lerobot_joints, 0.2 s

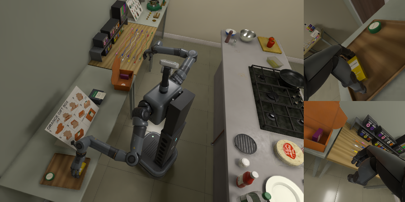R joints 33 103 -37 110 95 -44 11, 568 -430 1037, 0 0 -100, 98 22 0, 36, tips 17 21 123, 26 73 124, 6 73 125, -15 74 121. L joints -38 46 32 110 20 -94 94, 211 699 886, 1 0 -100, 38 -93 0, 96, tips 17 12 122, 29 -104 124, 6 -107 125, -18 -106 121. Torso joints 659. Base. Camera -364 704 2161, 36 -51 -78, -76 -65 7
{"right_j1.pos": 32.7, "right_j2.pos": 103.5, "right_j3.pos": -37.0, "right_j4.pos": 109.8, "right_j5.pos": 95.0, "right_j6.pos": -44.3, "right_j7.pos": 11.1, "right_grip.pos": 37, "right_thumb_x.pos": 16.9, "right_thumb_y.pos": 21.0, "right_thumb_z.pos": 123.2, "right_index_x.pos": 25.9, "right_index_y.pos": 72.6, "right_index_z.pos": 124.5, "right_middle_x.pos": 5.6, "right_middle_y.pos": 73.3, "right_middle_z.pos": 124.6, "right_ring_x.pos": -15.0, "right_ring_y.pos": 73.6, "right_ring_z.pos": 120.7, "left_j1.pos": -38.0, "left_j2.pos": 46.2, "left_j3.pos": 32.1, "left_j4.pos": 110.2, "left_j5.pos": 20.2, "left_j6.pos": -94.4, "left_j7.pos": 94.4, "left_grip.pos": 100, "left_thumb_x.pos": 17.3, "left_thumb_y.pos": 12.0, "left_thumb_z.pos": 121.7, "left_index_x.pos": 28.9, "left_index_y.pos": -104.3, "left_index_z.pos": 124.1, "left_middle_x.pos": 5.6, "left_middle_y.pos": -106.6, "left_middle_z.pos": 124.9, "left_ring_x.pos": -17.9, "left_ring_y.pos": -106.1, "left_ring_z.pos": 121.4, "t1.pos": 658.7, "forward.pos": 0.0, "left.pos": 0.0, "turn_left.pos": 0.0}

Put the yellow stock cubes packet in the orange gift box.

{"right_j1.pos": 32.7, "right_j2.pos": 103.5, "right_j3.pos": -37.0, "right_j4.pos": 109.7, "right_j5.pos": 95.0, "right_j6.pos": -44.3, "right_j7.pos": 11.1, "right_grip.pos": 37, "right_thumb_x.pos": 16.9, "right_thumb_y.pos": 20.7, "right_thumb_z.pos": 123.2, "right_index_x.pos": 25.5, "right_index_y.pos": 72.7, "right_index_z.pos": 124.4, "right_middle_x.pos": 5.6, "right_middle_y.pos": 73.4, "right_middle_z.pos": 123.9, "right_ring_x.pos": -14.6, "right_ring_y.pos": 73.6, "right_ring_z.pos": 120.6, "left_j1.pos": -38.0, "left_j2.pos": 46.2, "left_j3.pos": 32.1, "left_j4.pos": 110.2, "left_j5.pos": 20.2, "left_j6.pos": -94.4, "left_j7.pos": 94.4, "left_grip.pos": 89, "left_thumb_x.pos": 17.3, "left_thumb_y.pos": -1.0, "left_thumb_z.pos": 123.8, "left_index_x.pos": 28.4, "left_index_y.pos": -98.3, "left_index_z.pos": 125.1, "left_middle_x.pos": 5.6, "left_middle_y.pos": -100.6, "left_middle_z.pos": 124.9, "left_ring_x.pos": -17.4, "left_ring_y.pos": -100.1, "left_ring_z.pos": 121.4, "t1.pos": 658.6, "forward.pos": 0.0, "left.pos": 0.0, "turn_left.pos": 0.0}
